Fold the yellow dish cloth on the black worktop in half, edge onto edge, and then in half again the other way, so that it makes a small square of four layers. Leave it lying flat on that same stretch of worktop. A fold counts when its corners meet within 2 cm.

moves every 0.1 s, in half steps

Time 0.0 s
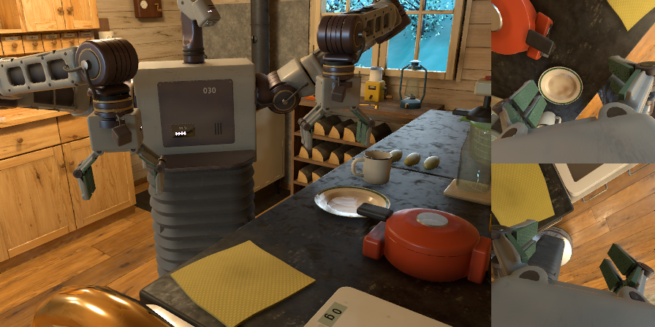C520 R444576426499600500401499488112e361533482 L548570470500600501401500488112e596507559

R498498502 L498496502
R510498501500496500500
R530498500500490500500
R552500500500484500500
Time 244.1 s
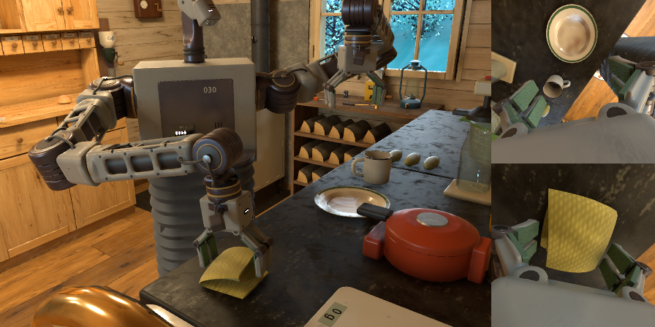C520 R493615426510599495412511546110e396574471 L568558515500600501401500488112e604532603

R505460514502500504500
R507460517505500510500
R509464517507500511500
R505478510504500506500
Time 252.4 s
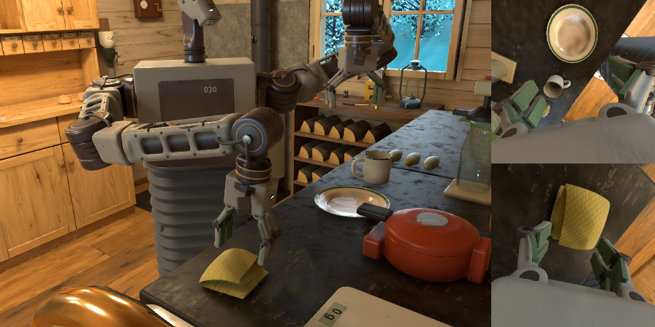C520 R497606427485598509413483546080e419563472 L568559515500600501401500488112e604532603

R505508490507500517500
R505510490507500517500
R502512494505500512500
R500514500503500508500
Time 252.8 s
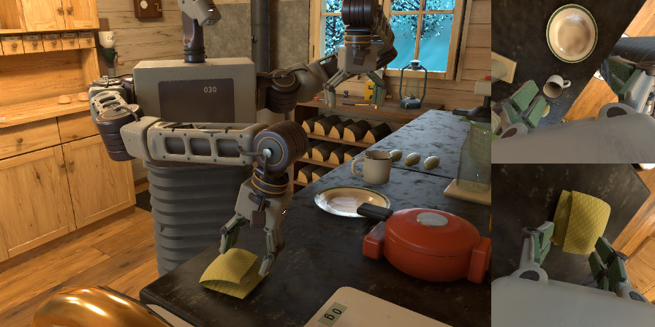C520 R499609425473595514416470544073e433560477 L568559515500600501401500488112e604532603

R496514504
R496510504
R496506502
R498504502498500498500
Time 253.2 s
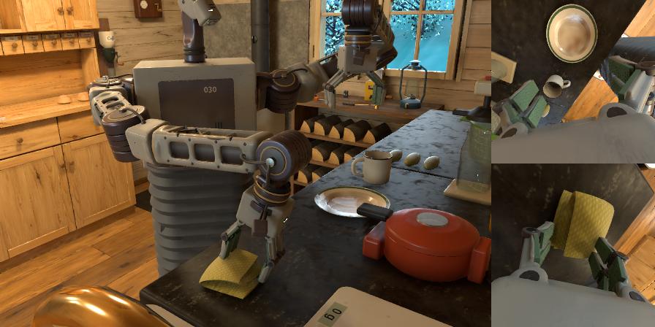C520 R499612425471595515416468544073e434562478 L568558515500600501401500488112e604532603

R498504504496500496500
R496504504496500494500
R496502504497500492500
R496500504497500492500
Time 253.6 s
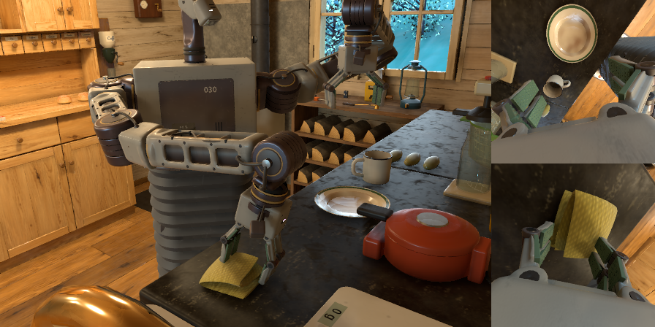C520 R499613425475596513415472545073e430563476 L568558515499600501401500488112e604532603

R496498502496500494500e484496495
R498498502
hold
hold
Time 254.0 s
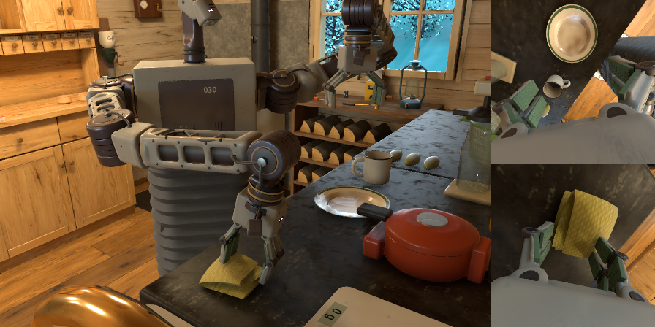C520 R499613425478597511414475545073e427563475 L568558515500600501401500488112e604532603

hold
hold
R498498502500500500503
R500500502500500500504
R500500502502500502500
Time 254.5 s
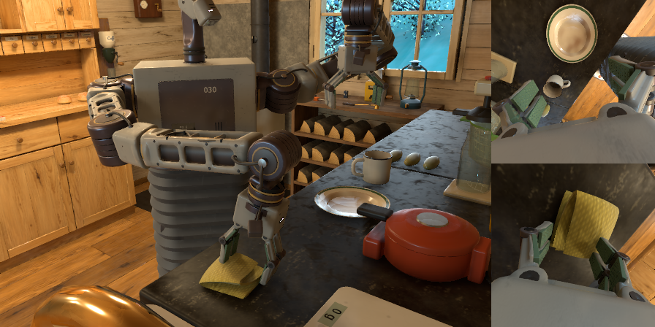C520 R499613425478597511414475545077e428563475 L568558515500600501401500488112e604532603

R498500502504500504497
R496498502502500504500
R496498504500500502494
R496496504500500502500
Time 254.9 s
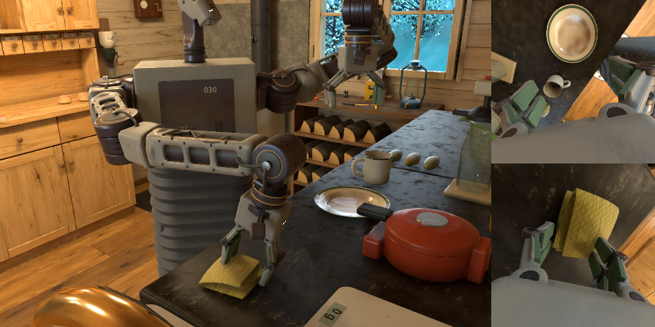C520 R499614425475596513415472545070e430563476 L568559515500600501401500488112e604532603

R494496504502500502494
R496496504502500502500
R496496504
R496496504500500502500
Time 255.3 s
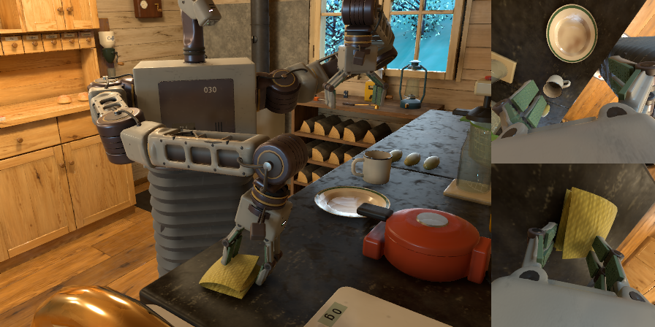C520 R498614425473595514416470544064e432562476 L568558515500600501401500488112e604532603

hold
hold
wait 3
R496500504
hold
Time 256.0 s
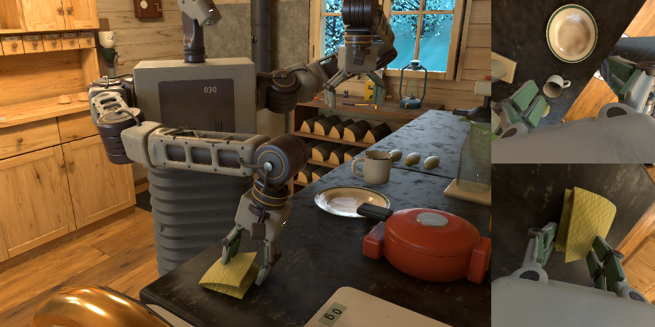C520 R498614425473595514416469544064e432562476 L568558515500600501401500488112e604532603

hold
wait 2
R498498502500500498503
R500498502498500498505
R500498502498500498500
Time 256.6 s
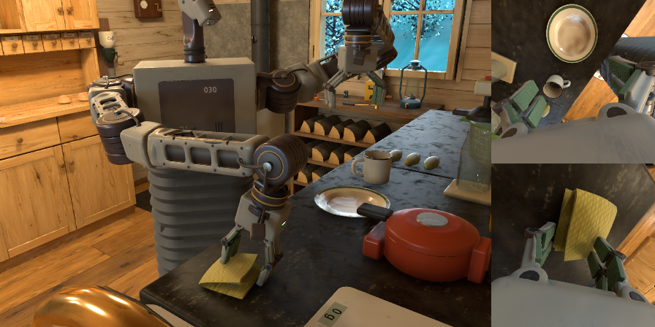C520 R498614425473595514416470544069e431562476 L568558515500600501401500488112e604532603

R500496502498500496500
hold
R498498502
hold
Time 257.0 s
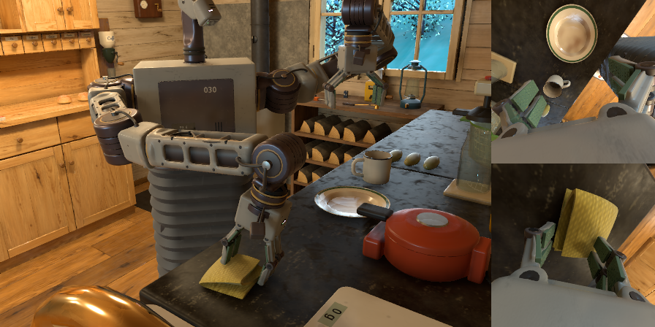C520 R499614425475596513415472544069e430563476 L568558515500600501401500488112e604532603

hold
hold
hold
R498496502502500502500
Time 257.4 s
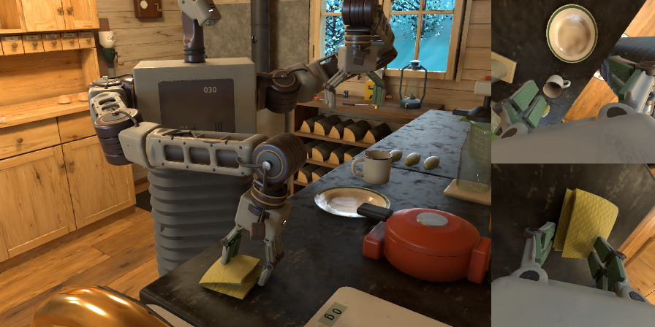C520 R499614425474596513415471544070e431563476 L568558515500600501401500488112e604532603

R498494502504500506504
R500494502503500510500
R500494502505500510503
R498494502505500508500
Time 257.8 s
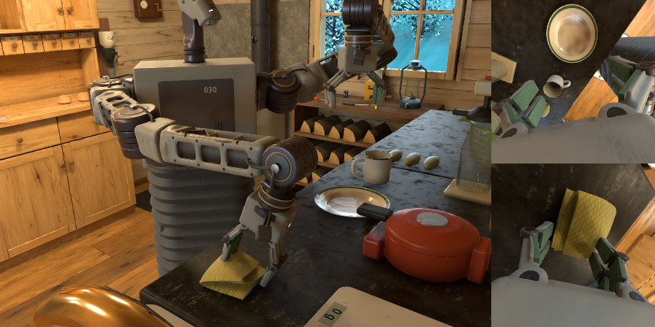C520 R499613425468593518418463543075e439561480 L568559515500600501401500488112e604532603

R496492504503500508504
R496492504
R496490504498500498505
R496484506495500492500
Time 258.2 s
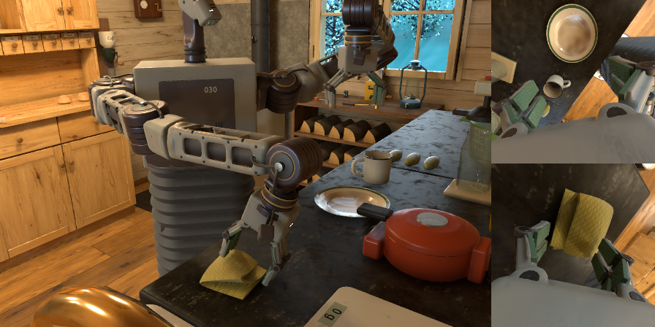C520 R499612425467593518418462543084e444559482 L568559515499600501401500488112e604532603

R493478510493500487507
R491480511493500485500e434502471
R489484513491500483508e430494471
R491486515491500481500e427498477
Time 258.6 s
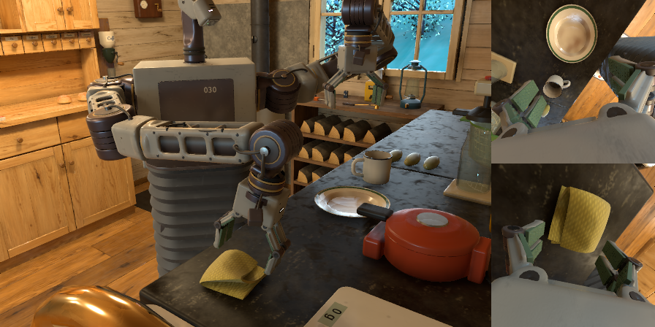C520 R498608427478597511414475545099e427559475 L568558515499600501401500488112e604532603

R491486515491500479513e431504481
R487486517490500477500
R483486519488500475500
R485488517490500477500 L498496502500500498500
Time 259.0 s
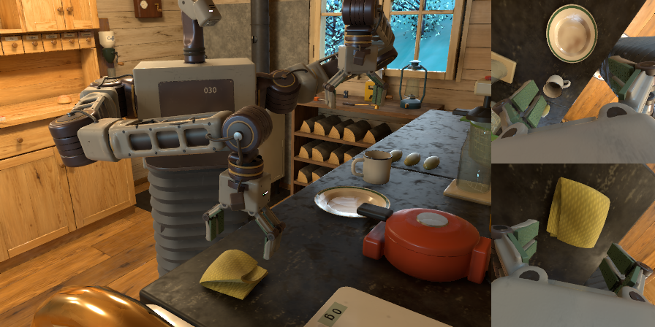C520 R496606430495600501411495546110e409561470 L568558515500600501401500488112e604532603

R491494511
R498496504500500496500
hold
hold
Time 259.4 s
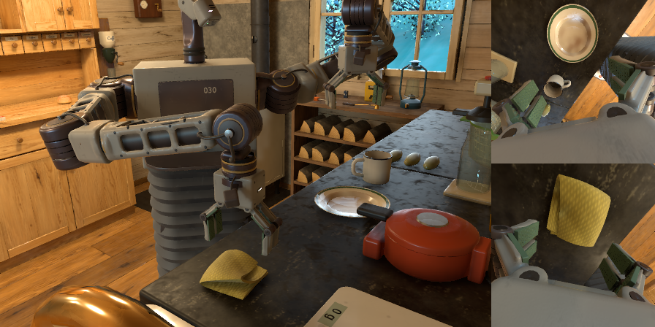C520 R495606431499600501411498546110e404563470 L568558515500600501401500488112e604532603

hold
R493512491498500496500
R491530481496500494500
R489538479496502494500
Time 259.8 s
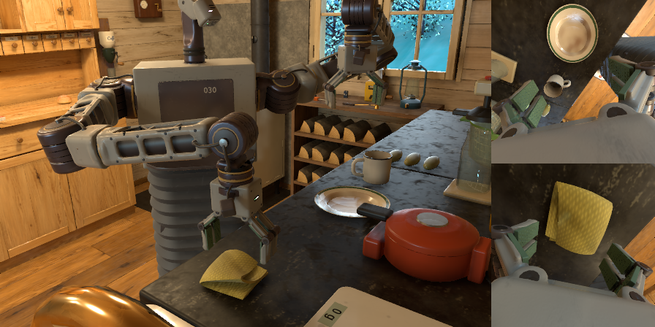C520 R494610428501600499411502546110e403565470 L568558515500600501401500488112e604532603

R491536483
R495530490
R496524498
R498516502
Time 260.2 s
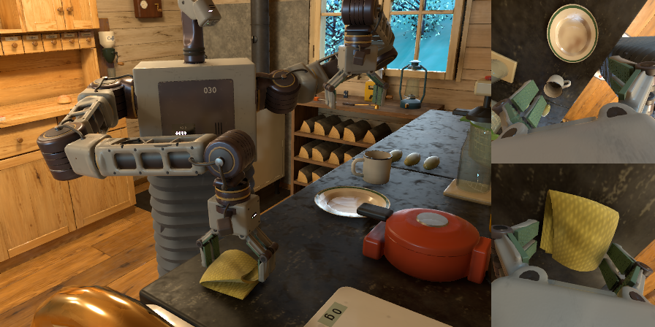C520 R494617426502600499412503547110e402569470 L568558515500600501401500488112e604532603

R498510502498500498500
R498508502
R496504502
hold
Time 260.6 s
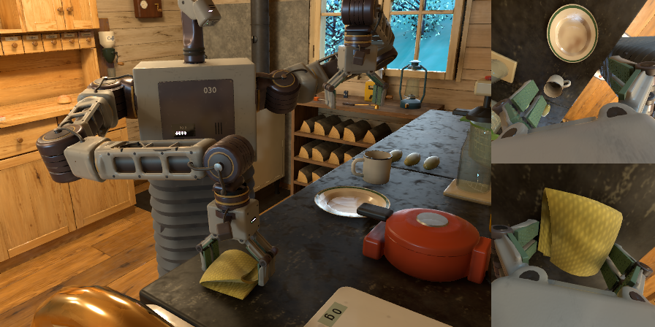C520 R493619426503600498412503547110e401570471 L568558515500600501401500488112e604532603

R496494502500500498494
R496492504
R494492504498500498492
R496492504
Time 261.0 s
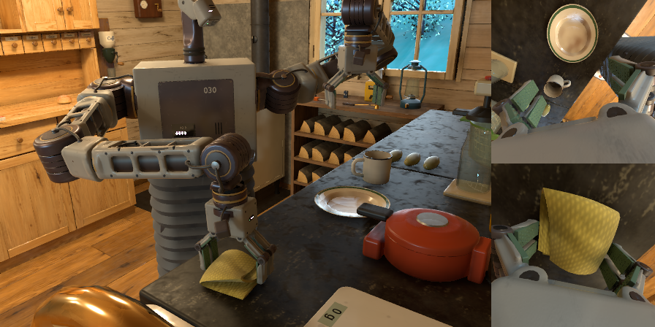C520 R493618426504600498412505547110e400570471 L568558515500600501401500488112e604532603

R496492504498500498500e496494500
R498492504498500496495e494496500
R496492502498500494497e492500499
R496496502498500496500
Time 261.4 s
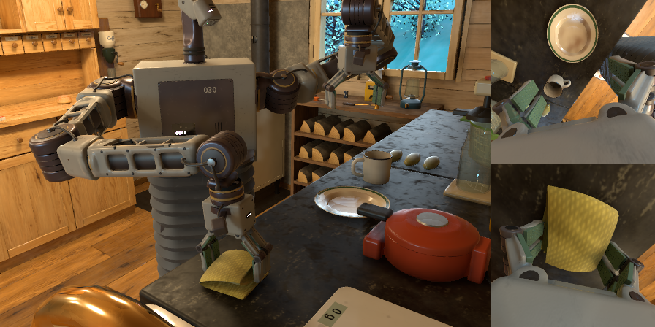C520 R492617426507600496412508547099e397569470 L568558515500600501401500488112e604532603

hold
hold
hold
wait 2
R498498502500500500503
